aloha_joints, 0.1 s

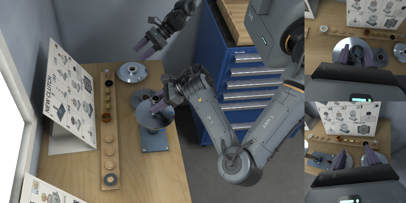R joints 57 77 -110 125 19 -30 -112, 449 -265 200, 77 29 -57, 35 -94 0, 58. L joints 39 33 -78 123 -29 -86 -74, 419 42 205, 70 -6 -72, -8 -100 0, 38. Torso joints 649. Base. Camera 526 782 1073, -9 -65 -75, -99 10 3
[0.684, 0.581, -1.367, 2.153, -0.498, -1.501, -1.296, 0.40, 0.997, 1.337, -1.917, 2.185, 0.329, -0.531, -1.958, 0.62, 0.649, 0.000, 0.000, 0.000]

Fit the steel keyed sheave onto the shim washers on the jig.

[0.716, 0.500, -1.439, 2.074, -0.467, -1.571, -1.217, 0.34, 0.996, 1.335, -1.918, 2.184, 0.332, -0.530, -1.959, 0.62, 0.649, 0.000, 0.000, 0.000]
